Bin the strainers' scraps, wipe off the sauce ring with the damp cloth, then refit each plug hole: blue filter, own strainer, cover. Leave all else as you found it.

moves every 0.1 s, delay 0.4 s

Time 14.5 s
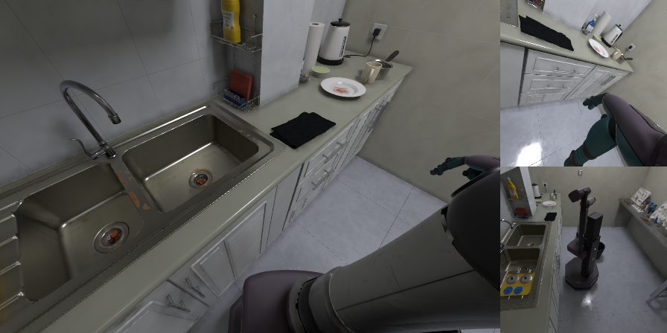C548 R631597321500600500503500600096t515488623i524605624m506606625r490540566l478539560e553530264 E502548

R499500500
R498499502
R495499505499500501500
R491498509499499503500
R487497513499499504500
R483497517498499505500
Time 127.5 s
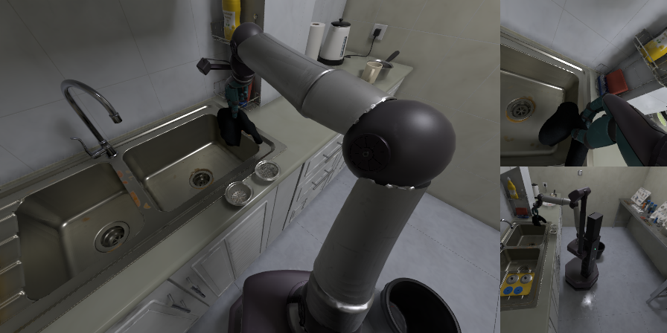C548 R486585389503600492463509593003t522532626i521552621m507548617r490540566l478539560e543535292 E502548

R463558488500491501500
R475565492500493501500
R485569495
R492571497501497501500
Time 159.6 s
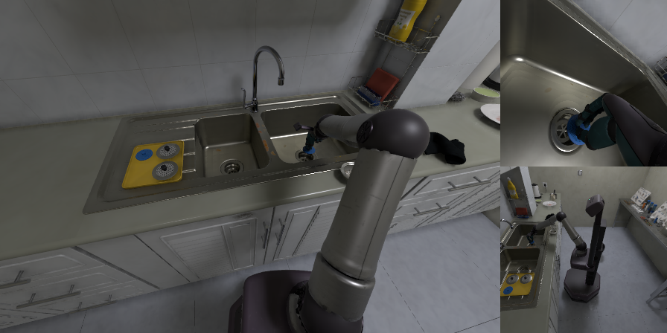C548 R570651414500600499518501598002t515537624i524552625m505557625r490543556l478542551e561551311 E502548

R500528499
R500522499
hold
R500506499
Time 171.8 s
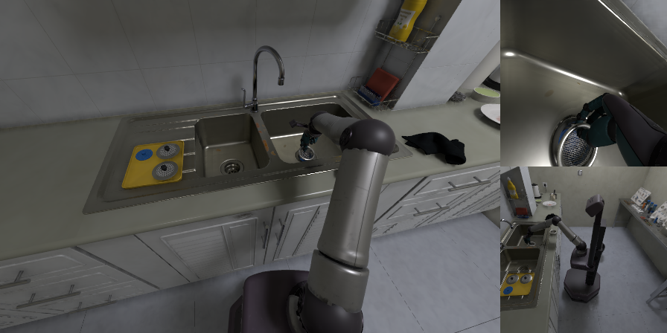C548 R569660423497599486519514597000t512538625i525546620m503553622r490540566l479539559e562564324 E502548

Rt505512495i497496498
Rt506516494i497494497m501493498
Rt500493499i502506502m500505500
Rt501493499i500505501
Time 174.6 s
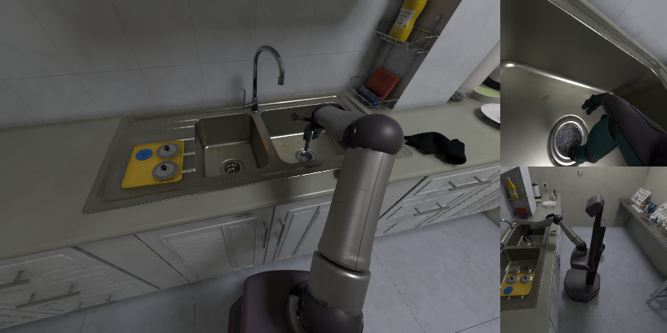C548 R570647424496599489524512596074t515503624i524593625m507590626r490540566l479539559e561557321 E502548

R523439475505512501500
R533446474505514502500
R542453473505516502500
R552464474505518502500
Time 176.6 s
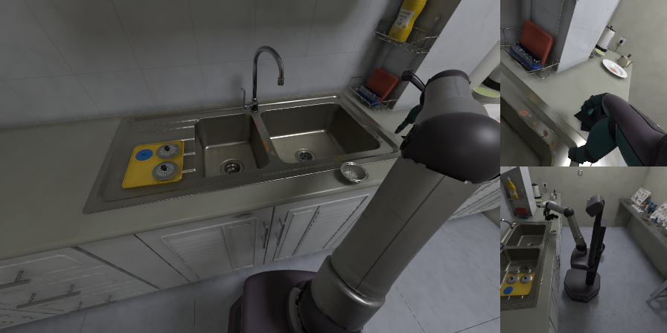C548 R648600387497598521591494540073t515503624i524591625m507590626r490540566l479539559e570543295 E502548

R525500492
R511499496
hold
hold
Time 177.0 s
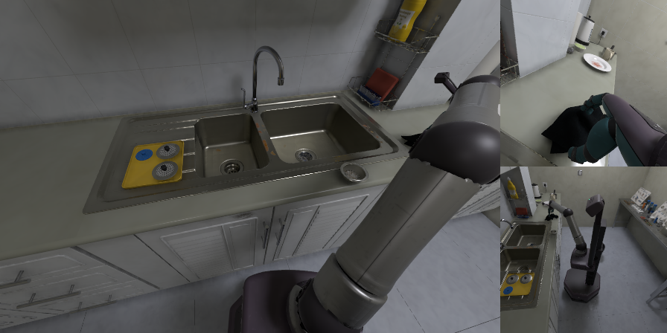C548 R669603384500597526597494525073t515503624i524591625m507590626r490540566l479539559e579552301 E502548

hold
hold
R505514501
R510528502
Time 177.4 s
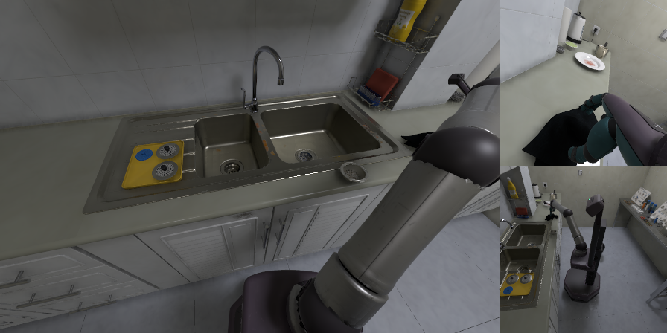C548 R674603382501596526597493522073t515503624i524591625m507590626r490540566l479539559e580553301 E502548

R511534502
R507530501
R503521500501500500500
R500515499
R500508499
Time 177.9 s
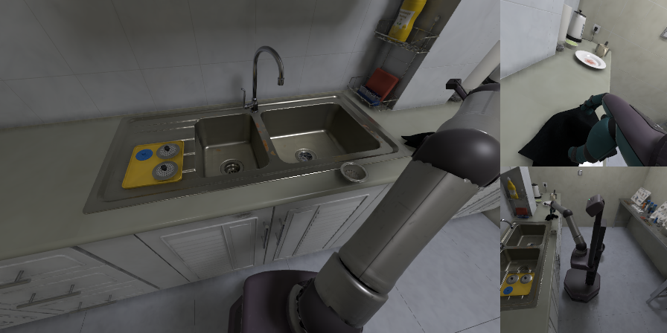C548 R676609383501597526597493522073t515503624i524591625m507590626r490540566l479539559e582555302 E502548

hold
hold
hold
Rt501508500i497493500m497492500
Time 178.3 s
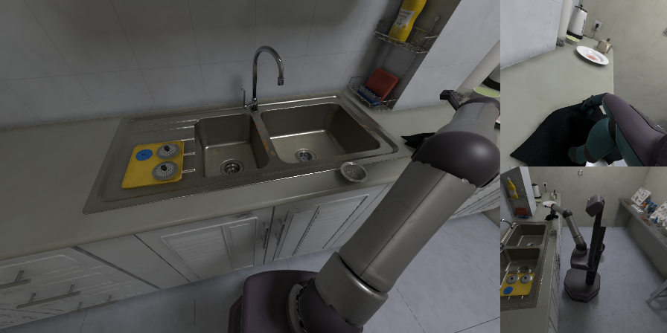C548 R677616383501596527597493522073t515503624i524591625m507591626r490540566l479539559e584557304 E502548

Rt503523500i498484500m497486500
Rt503530501i500491502m497489502
Rt502529499i501481498m499482496
Rt502526497i500481497m500482495
Ri499481496m501482494
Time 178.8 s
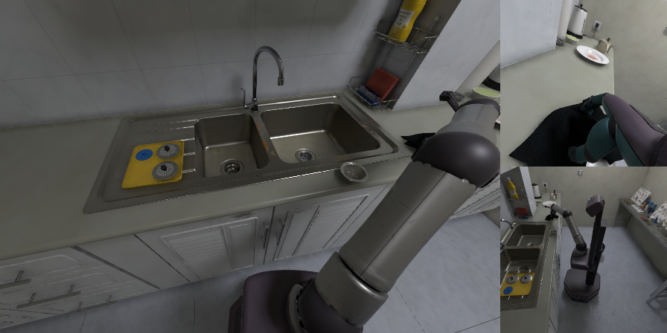C548 R677616383500596527597493522066t516506624i522587625m505587626r490540566l479539559e584557304 E502548

Ri498484495m501486495
Ri498484495m501486495
Ri499484495m501486495
Ri499485495m501487495
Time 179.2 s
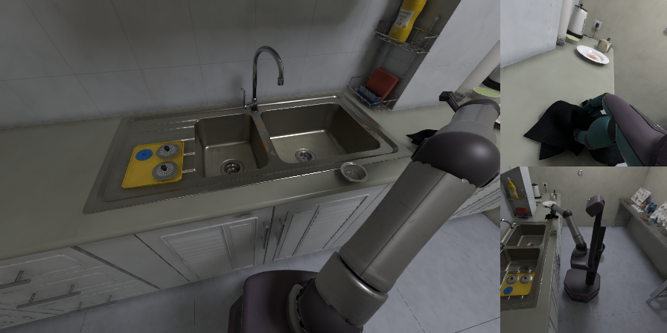C548 R677617383500596527597493522015t519536625i523566624m503566623r490540566l479539559e584557304 E502548

Ri499485494m501487494
Ri498485494m501486493
Ri498485494m500486493
Ri498485494
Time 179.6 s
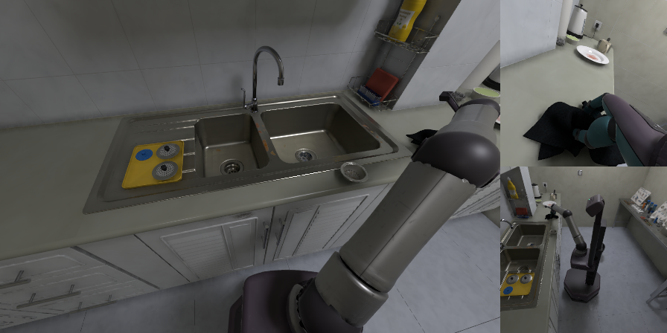C548 R677616383500596527597493522012t519533626i522561623m504558621r490540566l479539559e584557304 E502548

Ri499485494
R501497501
R504491503
R509488507i499486493
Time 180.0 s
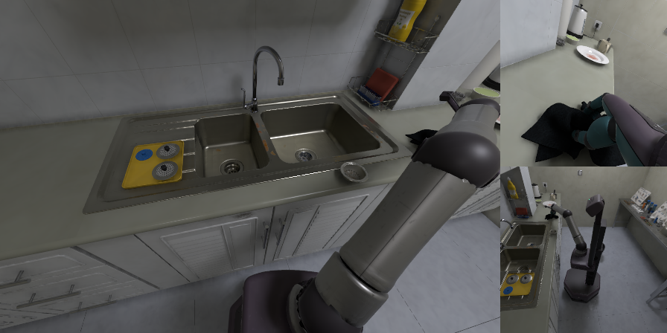C548 R677616383500596527597493522009t519530626i521556622m502552620r490540566l479539559e584557304 E502548

R515488511
R520492514
R522497516
R520503514
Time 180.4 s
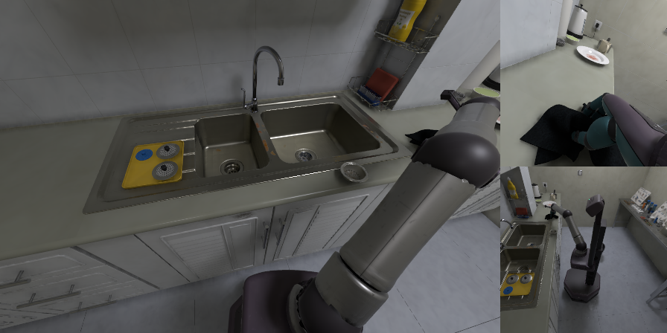C548 R679615384500596527597494522009t519528627i521554622m502551619r490540566l479539559e585559304 E502548

R515508510
R509509506
hold
hold
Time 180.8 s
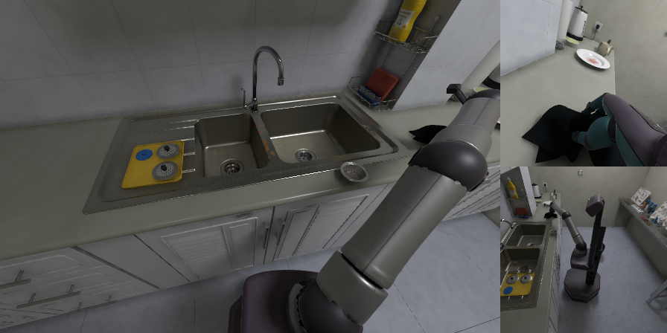C548 R685613389500596527597494522009t519528627i521554622m502551619r490540566l479539559e590565308 E502548

hold
R499500500500500499500
hold
hold
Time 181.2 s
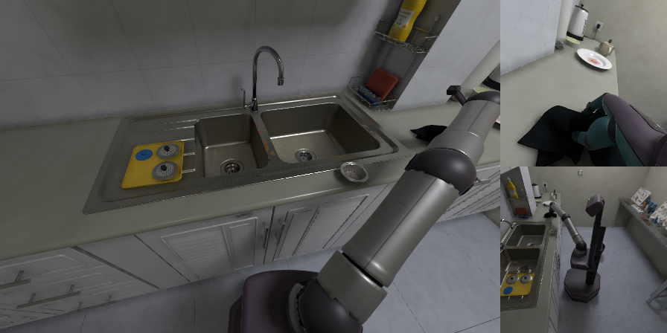C548 R688613389500596527597494522009t519528627i521554622m502551619r490540566l479539559e594570308 E502548

hold
Rt499500498i500508503m501510506
Rt497485498i499514503m500514505
Rt495470498i499519504m501515505
Rt495470499i499519503m502516504
Ri500519501m502516503
Ri500519500m501516502
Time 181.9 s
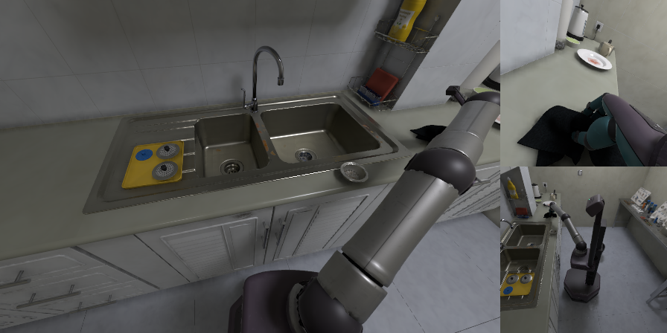C548 R688616391501596527597493522014t519527626i521557623m502555622r490540566l479539559e594573311 E502548

Ri500519498m500515500
Rm500515500
Ri500507499m500514499
Rm500512498
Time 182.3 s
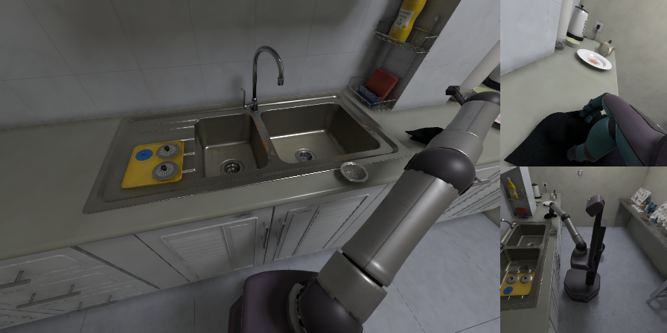C548 R688616391501596527597493522062t515499625i520579627m504573627r490540566l479539559e594573311 E502548

hold
hold
hold
hold
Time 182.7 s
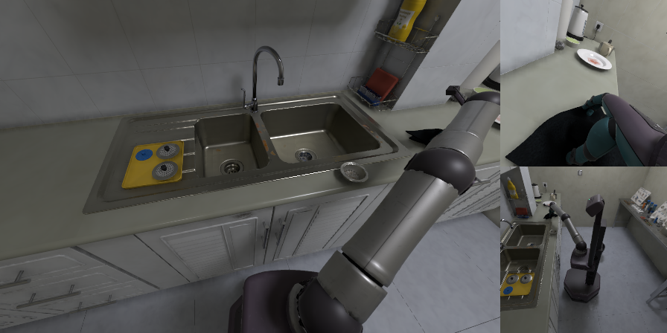C548 R688616391501596527597493522084t515496625i521598625m504593627r490540566l479539559e594573311 E502548

R495482495t500506500i503493500m502493500
R490464492t500510500i503489500m502488500
R482451489t500510500i502489500m502488500
R472450488500498499500t500509499i501489500m501488500
R457459490499495499500t500509499i500488500m500488500
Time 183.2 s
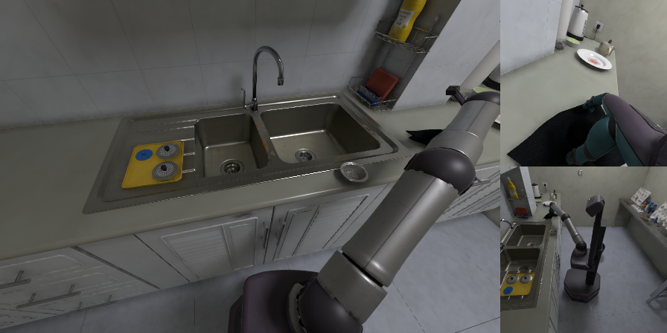C548 R688616391501596527597493522087t515496625i521598625m504598625r490540566l479539559e594573311 E502548

R444469493499491498500t500510500i500488500m500488500
R433480497499490498500t500511500i500490500m500490500e456452473
R429487499499491498500t500510500i500495500m500495500
R426493501498491498500t500506499i500496499m500497499
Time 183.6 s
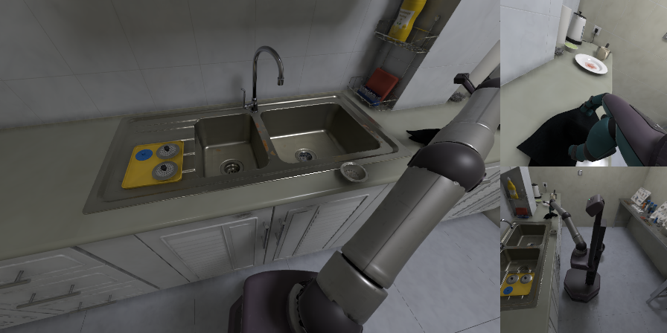C548 R682602388501596527597493523060t515509624i524583626m507583625r490540566l479539559e587561306 E502548

R426496502498491498500t502522494i499486497m499488496r500500498l500500498
R426498503498490498500t500504499i500497499m500497499r500500499l501500500
R426499503498489499500t501516496i499492498m500492498r500500498l500500498
R426499503498488499500t499490503i501507502m500506503r500500501l500500501
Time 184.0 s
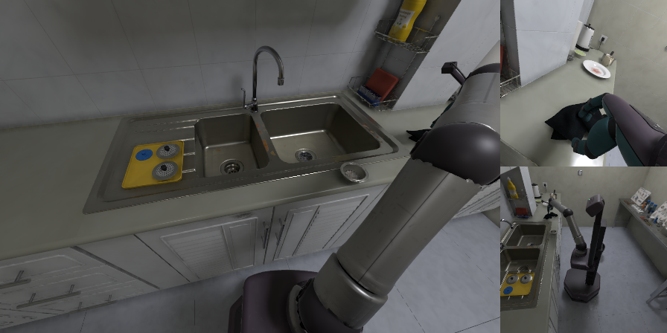C548 R661595387501597526594491533036t515521624i524572626m506572625r490540566l479539559e572546297 E502548

R427499503498488499500m500505502
R427499503498487498500t499488503r500500502
R427499503498486498500
R427500503498485498500i500501500
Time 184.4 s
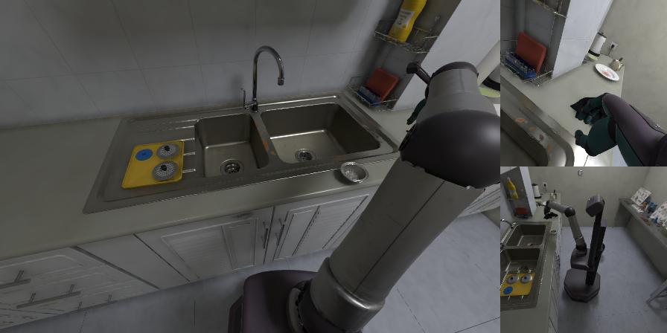C548 R637592387501597524590489542019t516532622i523565624m506566623r490540565l479539559e559538291 E502548

R427500503498484499500
R427500504498484499500
R427499503498483498500
R427499503498482498500
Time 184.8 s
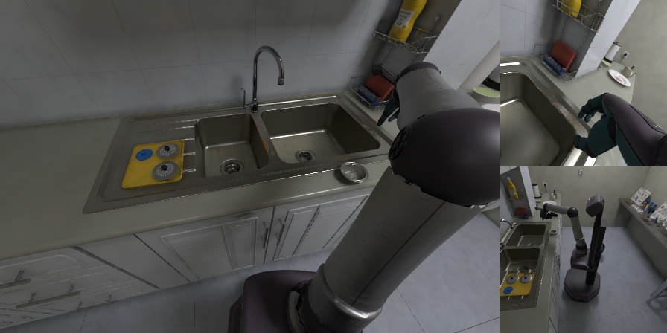C548 R610592389499598522582488557033t515523624i524570626m506571625r490540566l479539559e547532281 E502548

R427499503499482498500
R427499503498481499500
R427499503498481499500
R427500502498480499500
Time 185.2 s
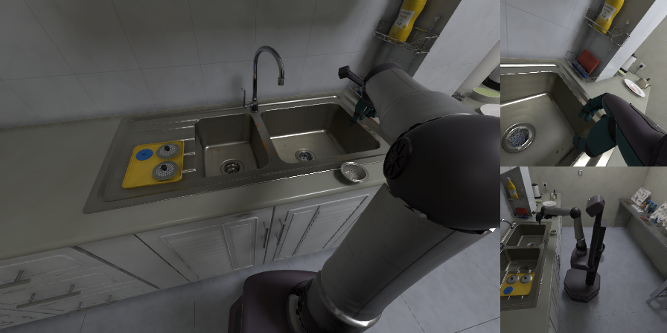C548 R586592390498598519569488571033t515523624i524571626m506571625r490540566l479539559e543530275 E502548

R428500500499480498500
R428500498499479498500
R427501496498479498500
R427501494498479498500
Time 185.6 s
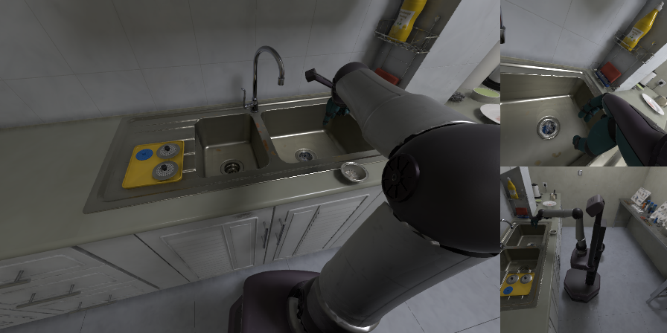C548 R564592392496599517555488583033t515523624i524571626m506571625r490540566l479539559e541530272 E502548

R428502491498479498500
R429502489498478498500
R429503487498478499500
R429504485498477499500
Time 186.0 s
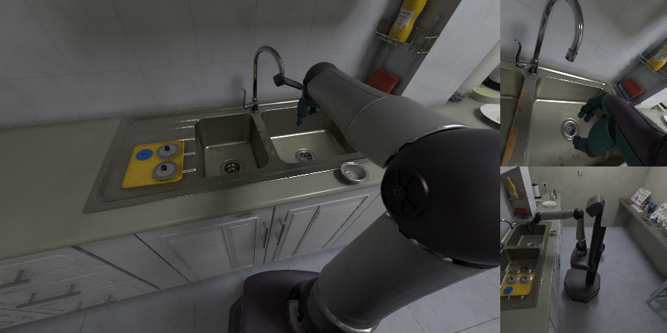C548 R540593392495599514533489594033t515523624i524571626m506571625r490540566l479539559e539529270 E502548

R430504482499477499500
R430505479499477498500
R431505477499477498500
R431506475498477498500
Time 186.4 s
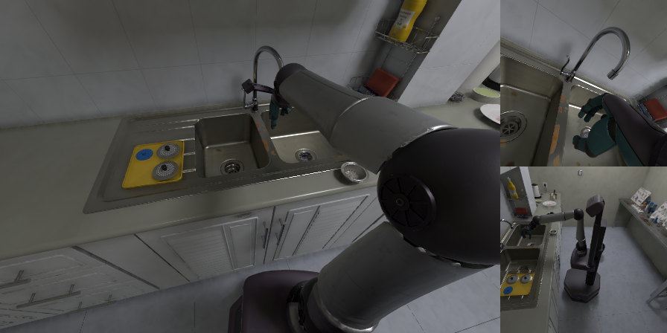C548 R513594388495599510506491599033t515523624i524571626m506571625r490540566l479539559e538530271 E502548

R433506474498477498500e499502513
R434506471498476498500
R435507470499477498500
R435507468499477499500
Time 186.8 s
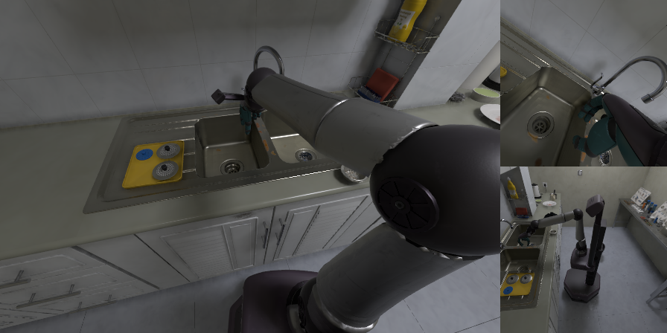C548 R490596382495600507479493598033t515523624i524571626m506571625r490540566l479539559e537530273 E502548

R435507467499478499500
R435507467498478498500
R436507467498479498500
R438507469499480498500
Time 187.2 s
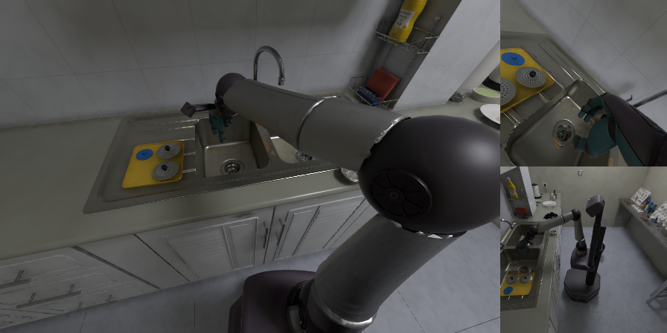C548 R470599374497600504454495588033t515523624i524571626m506571625r490540566l479539559e539531280 E502548

R443507471499482498500
R458505478499487499500
R475503486
R489500493
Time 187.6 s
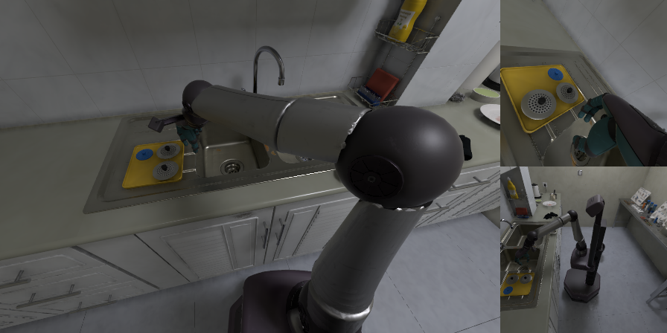C548 R445601362499600501433498575033t515523624i524571626m506571625r490540566l479539559e531533286 E502548

hold
hold
hold
hold
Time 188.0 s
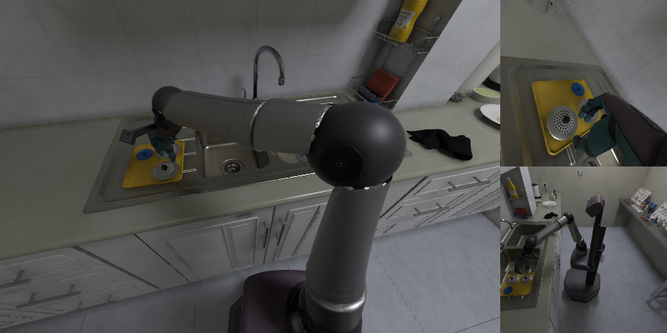C548 R435603357501600500423500564033t515523624i524571626m506571625r490540566l479539559e530536292 E502548

hold
hold
R502499499
R503499498
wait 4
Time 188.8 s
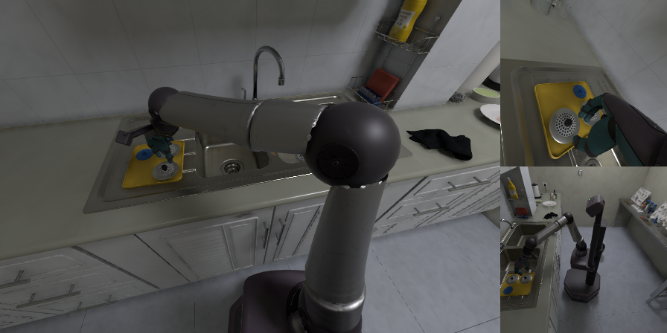C548 R434603356500600500423500564033t515523624i524571626m506571625r490540566l479539559e530536292 E502548

R490511498
R482522497
R481529496
R489528497
R496522498
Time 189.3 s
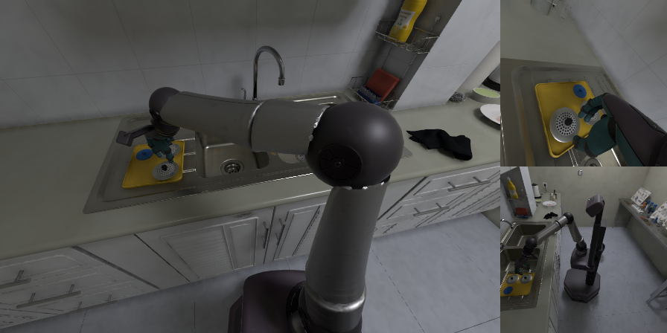C548 R434603356500600500423500564033t515523624i524571626m506571625r490540566l479539559e530536292 E502548

R499516499
R501509499
R501504499
hold
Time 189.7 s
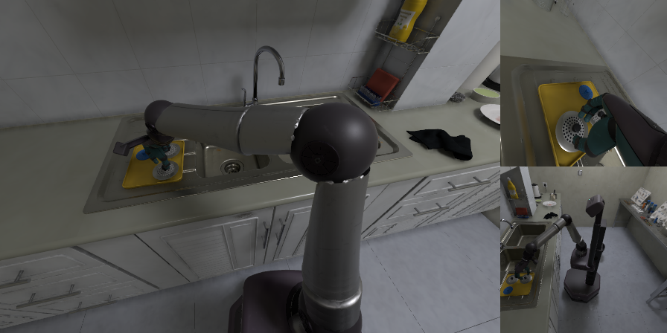C548 R429612355500600500423500564033t515523624i524571626m506571625r490540566l479539559e526538296 E502548

hold
Rt500506500i500494500m500495500
hold
Ri500494500m500495500
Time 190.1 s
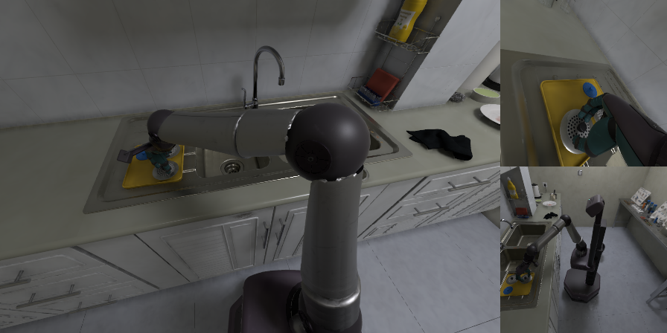C548 R429616355500600500423500564033t515523624i524571626m506571625r490540566l479539559e525538296 E502548

Rt500505500i500494500m500495500
Rt500504500i500494500m500495500
Rt500504500i500494500m500495500
Rt500504500i500494500m500495500
Rt500505500i500494500m500498500
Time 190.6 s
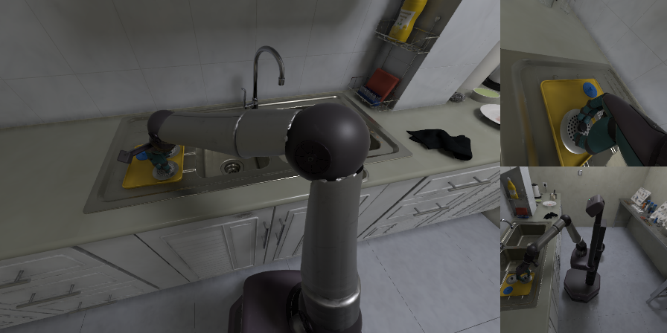C548 R429616355500600500423500564023t515528624i524565626m506566625r490540566l479539559e525538296 E502548

Rt500500499i500493500m500500499
Rt500503499i499498499m500498499
Rt501508498i499497498m500495498r500500499l500500499
Rt501512497i499498498m500494498r500500497l501500497
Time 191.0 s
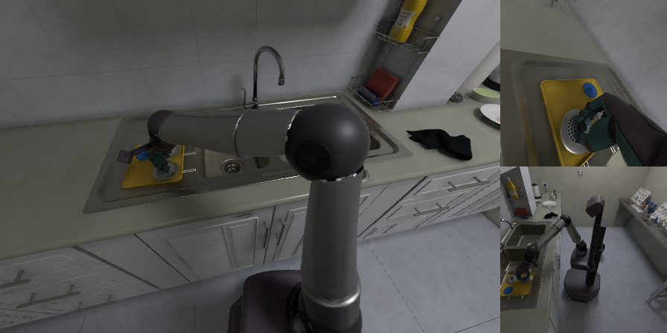C548 R429616355500600500423500564013t515532625i524558626m506561626r490540566l479539559e525538296 E502548

hold
Rt501510497i499497499r500500497
Rr500500497l501500498
Rl501500498
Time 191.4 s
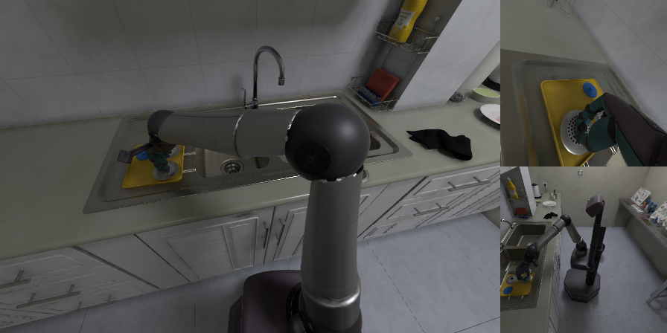C548 R429616355500600500423500564010t515533624i524555625m506560625r490540566l478539559e525538296 E502548

R501498499i499496499r500500497l500500498
R501494499r500500497l500500498
R501488499
R501480499r500501497l500501498
R503473498
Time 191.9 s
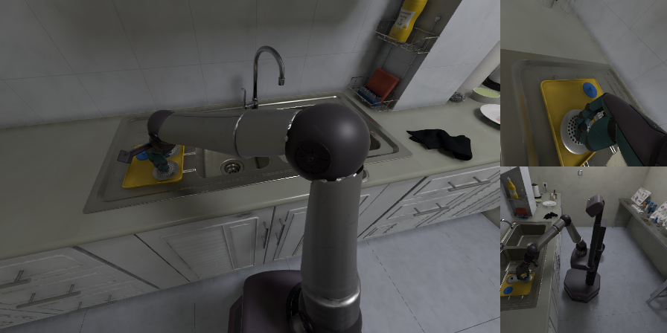C548 R429616355500600500423500564009t515534624i524555625m506560625r490540561l479539555e525538296 E502548

R508467494
R513466489
R512472489t500509498r499501499l500501499
R508482492
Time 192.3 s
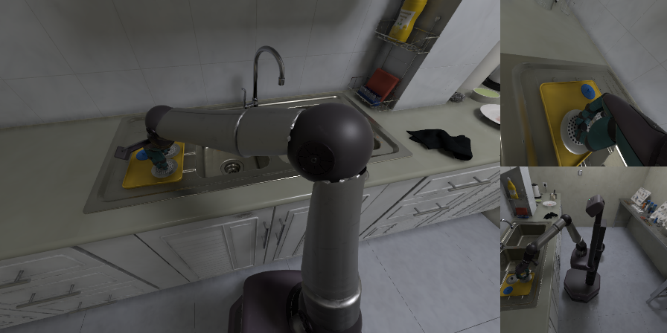C548 R429612355500600500423500564009t515534624i524555626m506560625r490540558l479540553e526538296 E502548

hold
R502496498t500509497r500502499l500501499
hold
hold
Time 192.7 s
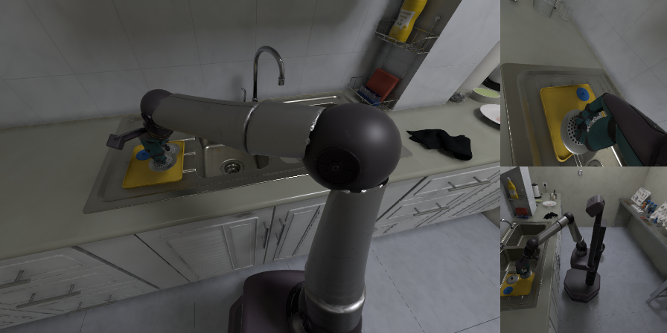C548 R429601351500600500423500564009t515533624i524555626m506560625r490541557l478541552e526535289 E502548

hold
R523499508500504500500
R544500516500507500500
R561500523500511500500
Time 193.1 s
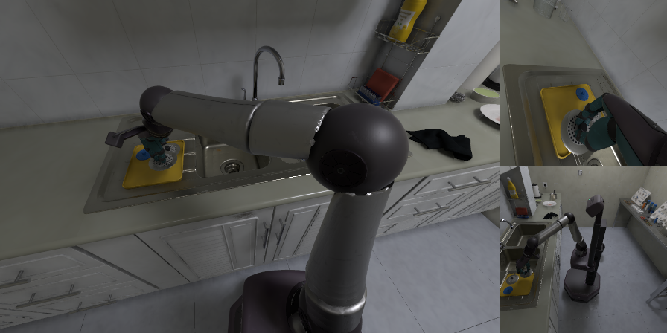C548 R433601352500600500423500564009t515533624i524555626m506560625r490543556l478542551e530535290 E502548

R566500525500512500500
R567500525500514500500
R568500526500515500500
R568500525500516500500
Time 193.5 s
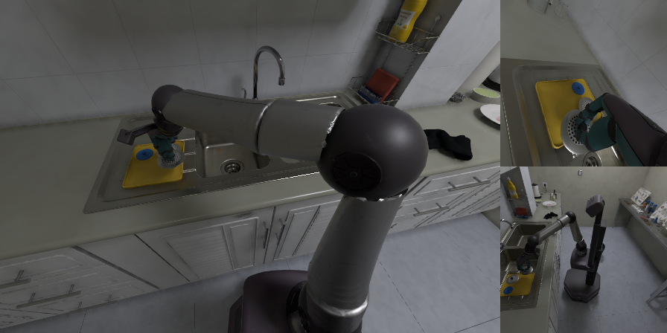C548 R444601356500600500427500569009t515533624i524555626m506560625r490543556l478542551e534533286 E502548

R568501525500516500500
R568501525500516500500
R568500526501516500500
R568500525500516500500
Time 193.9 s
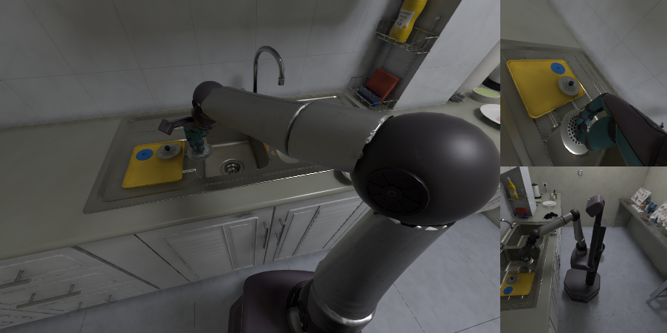C548 R463601364500600500440500580009t515533624i524555626m506560625r490543556l478542551e536530276 E502548

R568500525500516499500
R568501525500516499500
R567501525500516499500
R568501525500516500500
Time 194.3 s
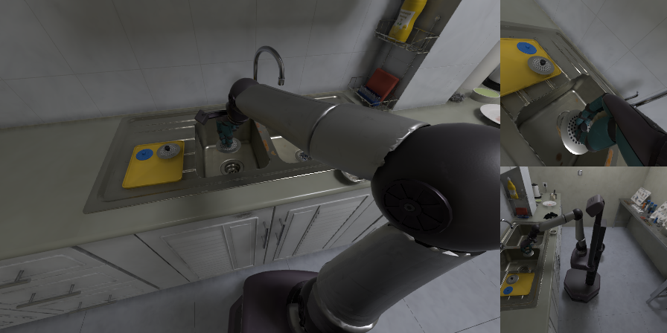C548 R482601372499600500454500589009t515533624i524555626m506560625r490543556l478542551e538530273 E502548

R568501525500516500500
R568500525501515500500
R567500525501515500500e511503515
R567501525500515500500
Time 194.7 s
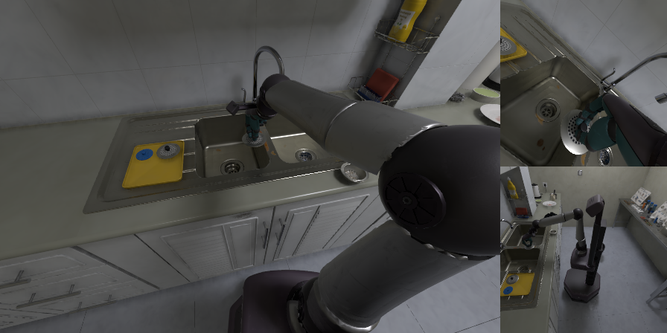C548 R504602380500600500471500596009t515533624i524555626m506560625r490543556l478542551e539530272 E502548

R568500525500514499500
R568501525500514499500
R567502525501513499500
R566506526501513500500
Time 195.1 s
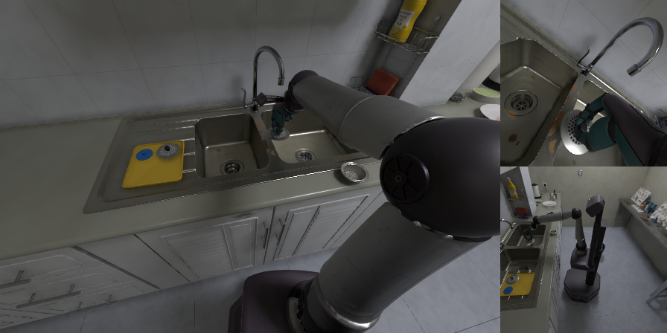C548 R531604391499600500490500599009t515533624i524555626m506560625r490543556l478542551e545533278 E502548

R566511526500512500500
R562519526500509500500
R559528525
R549540524
